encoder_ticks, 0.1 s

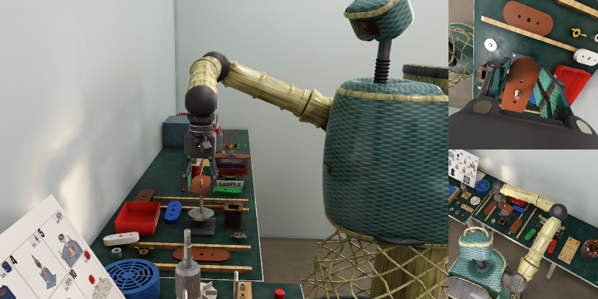R joints 112 14 80 103 109 81 4, 625 158 152, 1 1 -100, 99 -16 1, 56. Torso joints 469. Base. Camera 676 1158 534, -11 -96 -27, -99 11 2
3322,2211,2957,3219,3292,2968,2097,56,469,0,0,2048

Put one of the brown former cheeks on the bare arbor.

3319,2209,2954,3220,3288,2964,2098,48,469,0,0,2048
